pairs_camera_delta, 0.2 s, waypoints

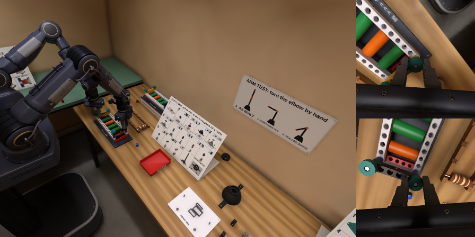R -320 42 1165, -9 75 65, 38 -58 72, 23. L -530 -29 1253, -10 75 65, -99 -13 1, 24. Base. Camera 930, 10 -75 -65

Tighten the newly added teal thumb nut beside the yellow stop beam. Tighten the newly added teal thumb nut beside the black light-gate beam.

R: position x=+0 y=+0 z=+0 rotation rx=-5.0 ry=+38.1 rz=+33.0 grip=-23 | L: position x=+0 y=-1 z=+0 rotation rx=-4.2 ry=+32.5 rz=+28.3 grip=-24 | base forward=+0 left=-1 turn_left=+0.0
